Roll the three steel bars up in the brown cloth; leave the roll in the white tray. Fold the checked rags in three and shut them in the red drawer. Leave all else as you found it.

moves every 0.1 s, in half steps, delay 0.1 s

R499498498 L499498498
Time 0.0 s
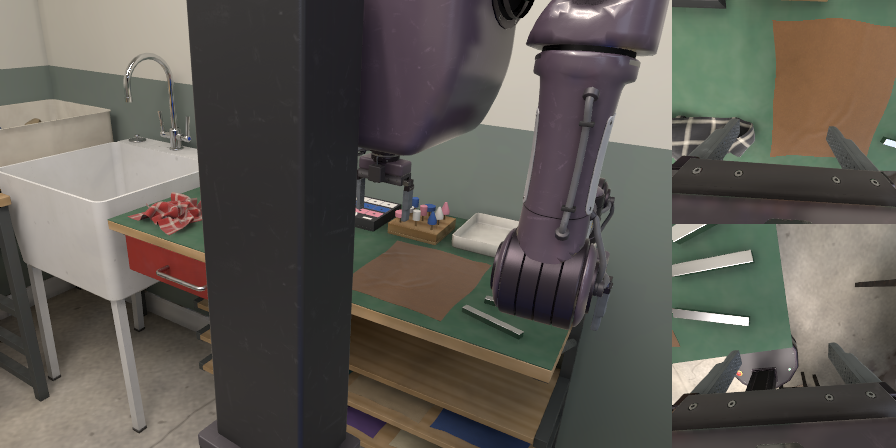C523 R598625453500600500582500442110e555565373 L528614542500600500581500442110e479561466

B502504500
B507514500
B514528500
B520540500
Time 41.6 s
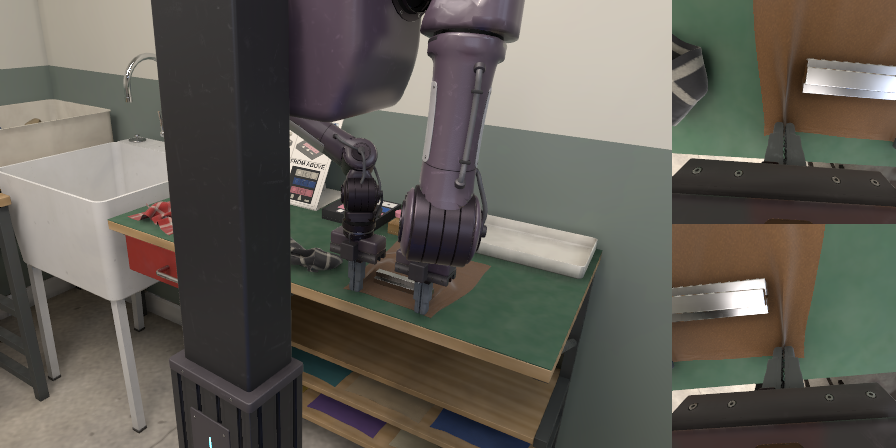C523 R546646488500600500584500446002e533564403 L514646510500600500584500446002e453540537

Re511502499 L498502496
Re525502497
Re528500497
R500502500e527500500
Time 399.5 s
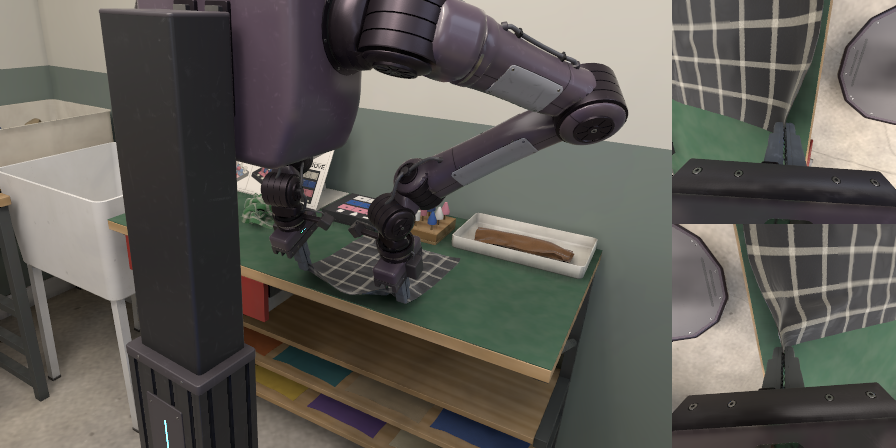C523 R537638488520593532551463578002e588532444 L486638521520593531449537422002e438534559

R504488507495500503500 L503488505495500503500
R509480513489500505500 L506480513489500505500
R512474519485500510500 L510474520485500510500
R516472523481500512500 L512472525482500513500
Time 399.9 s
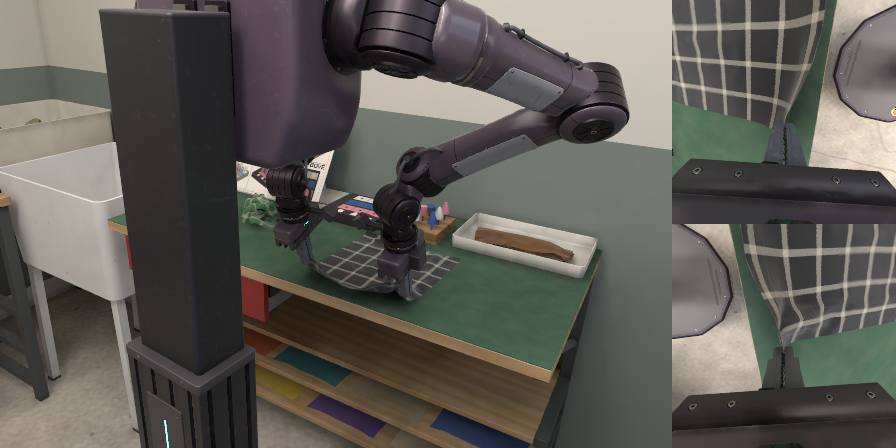C523 R539634491515596525552471580002e589531443 L487634524516596524448529420002e435530561

R520472526481500512500 L515472530482500513500
R522476531481500512500 L519476533481500512500
R521482534479500512500 L521482534479500512500e504474504
R522488536479500512500 L522488536480500514500e515478504
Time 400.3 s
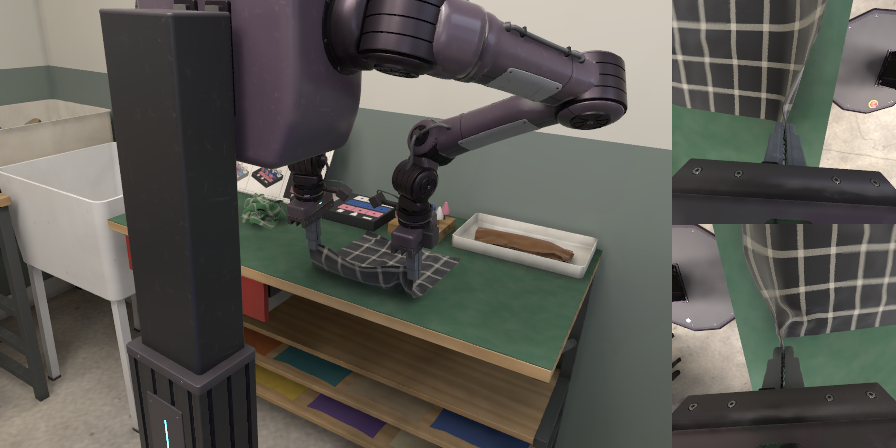C523 R544630498506599510554489583002e589527447 L491630532506599509446511417002e434524563

R525492537481500512500 L525492537482500513500e521486501
R525498537482500513500 L525500537482500513500e524492499
R523504538484500512500 L525504537483500511500
R523510538483500511500 L523510538483500511500
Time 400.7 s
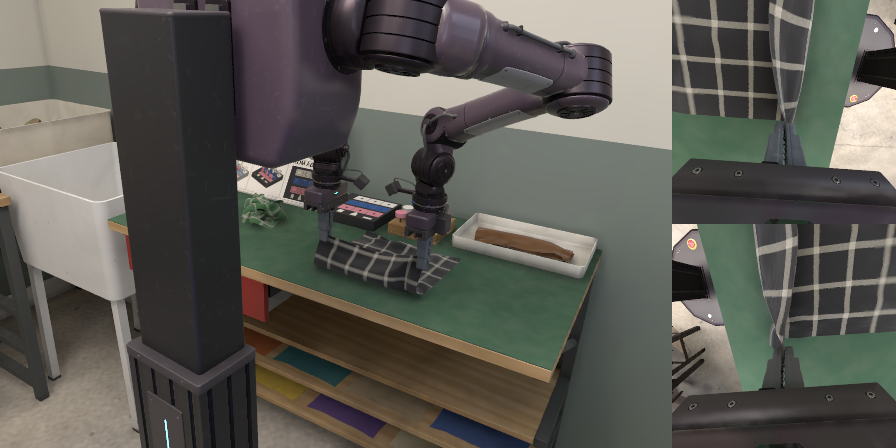C523 R549629506498600497555504584002e587525453 L497629539497600497445496416002e438522563

R522514536483500511500 L524514535483500511500
R521518534485500510500 L521518534485500510500
R523522533485500510500 L520520532485500510500
R521526530485500510500 L520526531485500510500
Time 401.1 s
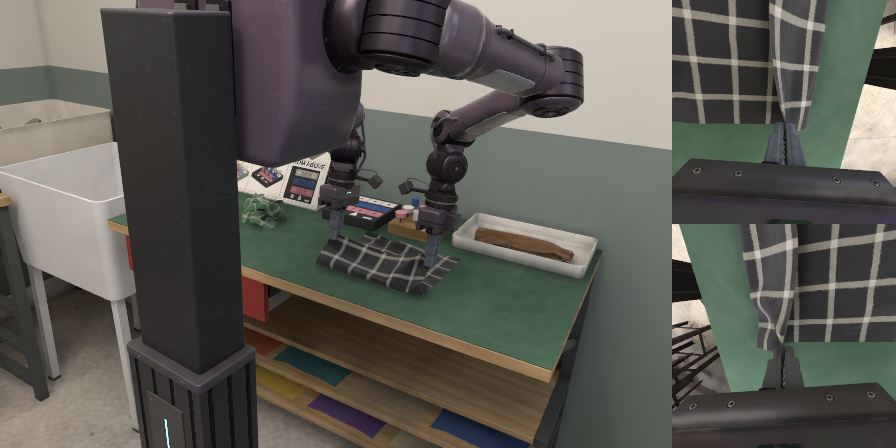C523 R554633514489598484554519582002e582527463 L502633548490598484446481418002e446523561

R519528529487500509500 L519530529487500511500
R517530525487500506500 L517528525488500508500
R514526520491500504500 L512526521492498506500
R510518511493500504500 L507518514496498504500
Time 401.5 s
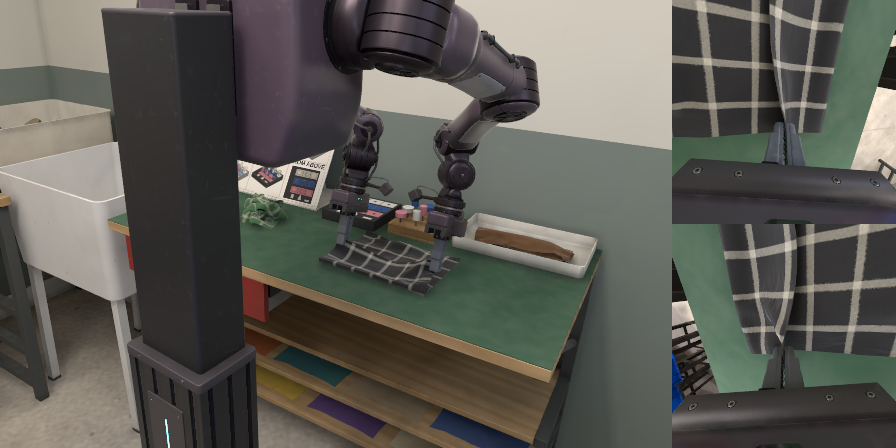C523 R558640521483595474552531580002e569532475 L506639554483595474448469421002e459529555

R505510506 L504510507496500502500
R501504502 L501504502
R500500496500500500500 L499500498
R499496494
